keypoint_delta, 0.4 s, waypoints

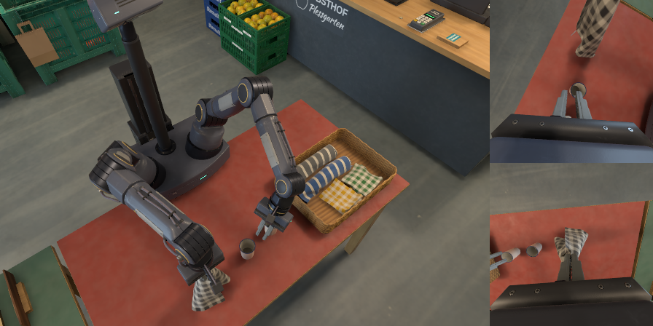R -119 903 282, 0 100 0, -79 0 -62, 2. L 48 1001 446, -34 89 -29, -81 -13 57, 16. Base. Camera 1216, -1 80 59, 100 1 0

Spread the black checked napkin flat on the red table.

R486454515504500504496500499 L498513515468471477460468468 B500500500
